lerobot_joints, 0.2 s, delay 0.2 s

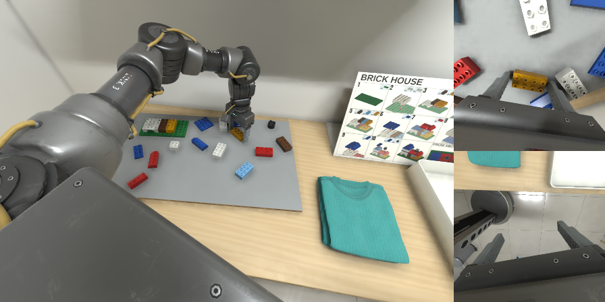R joints 160 65 -135 142 -84 32 121, 312 -409 284, 0 0 -100, 61 -79 0, 110. L joints 91 27 -113 69 -70 9 115, 613 297 33, 0 0 -100, 32 95 0, 77. Torso joints 735. Base. Head 32 51. Camera 115 40 605, 53 33 -78, 53 -85 0
{"right_j1.pos": 160.3, "right_j2.pos": 64.8, "right_j3.pos": -134.8, "right_j4.pos": 142.5, "right_j5.pos": -83.7, "right_j6.pos": 32.4, "right_j7.pos": 120.7, "right_grip.pos": 100, "left_j1.pos": 91.0, "left_j2.pos": 27.2, "left_j3.pos": -112.6, "left_j4.pos": 69.4, "left_j5.pos": -69.5, "left_j6.pos": 8.7, "left_j7.pos": 114.8, "left_grip.pos": 70, "t1.pos": 734.5, "forward.pos": 0.0, "left.pos": 0.0, "turn_left.pos": 0.0, "pan.pos": 32.0, "tilt.pos": 51.1}

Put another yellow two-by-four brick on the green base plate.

{"right_j1.pos": 160.3, "right_j2.pos": 64.8, "right_j3.pos": -134.8, "right_j4.pos": 142.5, "right_j5.pos": -83.7, "right_j6.pos": 32.4, "right_j7.pos": 120.7, "right_grip.pos": 100, "left_j1.pos": 90.9, "left_j2.pos": 27.2, "left_j3.pos": -112.5, "left_j4.pos": 69.5, "left_j5.pos": -69.5, "left_j6.pos": 8.5, "left_j7.pos": 114.9, "left_grip.pos": 21, "t1.pos": 734.5, "forward.pos": 0.0, "left.pos": 0.0, "turn_left.pos": 0.0, "pan.pos": 32.0, "tilt.pos": 51.0}
